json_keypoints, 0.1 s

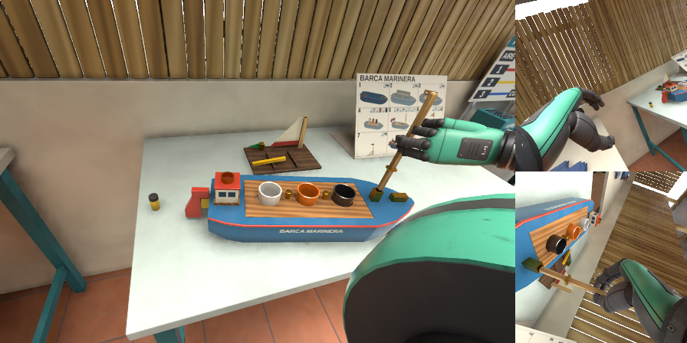R 248 -583 252, 79 -50 -36, 53 85 1, 7, tips 15 35 124, 24 57 125, 7 57 125, -10 43 57, -22 41 52. L 367 410 344, 31 -59 -74, -65 43 -62, 61, tips 15 -9 124, 23 -84 125, 7 -84 125, -10 -40 66, -21 -39 59. Base. Head -40 32. Camera 138 -58 478, 56 -55 -62, -64 -77 10
{"right": {"points": [153.1, -523.6, 294.9, 240.8, -594.4, 251.4, 255.0, -571.9, 251.6], "thumb": [15.1, 35.5, 124.4], "index": [24.0, 56.9, 125.5], "middle": [6.5, 57.2, 125.0], "ring": [-9.8, 42.7, 56.9], "little": [-22.0, 41.1, 51.7]}, "left": {"points": [328.9, 481.1, 432.8, 340.4, 427.4, 318.8, 392.9, 392.5, 369.0], "thumb": [15.2, -8.6, 124.4], "index": [23.4, -84.3, 125.5], "middle": [6.7, -84.2, 125.3], "ring": [-9.9, -40.3, 65.9], "little": [-21.1, -38.8, 59.4]}, "base": [0.0, 0.0, 0.000], "head": [-0.699, 0.551]}

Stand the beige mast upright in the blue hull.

{"right": {"points": [153.5, -523.3, 289.6, 242.9, -591.3, 246.2, 253.6, -574.3, 246.4], "thumb": [16.1, 43.0, 122.3], "index": [23.5, 54.0, 124.4], "middle": [6.1, 53.7, 124.2], "ring": [-9.9, 42.4, 57.6], "little": [-21.3, 40.9, 52.4]}, "left": {"points": [329.0, 481.2, 432.8, 340.5, 427.5, 318.7, 393.0, 392.5, 369.0], "thumb": [15.4, -8.2, 124.4], "index": [23.3, -83.7, 125.4], "middle": [6.7, -84.1, 125.3], "ring": [-9.9, -40.4, 65.3], "little": [-20.8, -38.8, 59.3]}, "base": [0.0, 0.1, 0.000]}
